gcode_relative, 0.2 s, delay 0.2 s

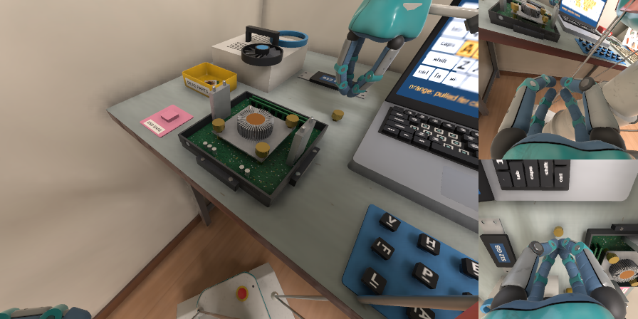R 344 -310 918, 0 0 -100, 28 96 0, 1, tips 0 -7 124, 7 0 124, 0 7 124, -7 0 124. L 169 99 873, 19 -95 -26, -33 -31 89, 13, tips 0 14 123, 13 0 124, 0 -13 124, -13 0 123. Base. Head -21 50. Camera 148 -28 1066, 60 -23 -77, -36 -93 0

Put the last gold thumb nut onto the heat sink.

T1 G91 G1 X0.4 Y0.4 Z-18.0 A0.5 B-0.1 C0.1 S30.2
T1 M100 (thumb) 0.0 -6.5 -0.2
T1 M100 (index) 7.7 0.0 0.3
T1 M100 (middle) 0.0 7.4 0.4
T1 M100 (ring) -6.3 0.0 -0.1
T2 G91 G1 X0.0 Y0.0 Z0.0 A0.0 B0.0 C0.0 S13.2
